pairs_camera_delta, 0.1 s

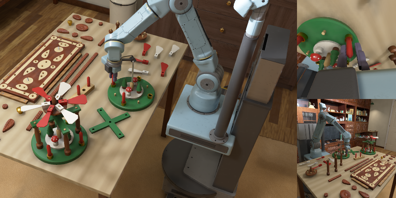R -159 -96 1659, -7 72 69, -63 -57 53, 20. Base. Camera 1163, 8 -72 -69

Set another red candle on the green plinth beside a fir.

position x=+1 y=-4 z=-6 rotation rx=+0.0 ry=+0.0 rz=+0.0 grip=+7
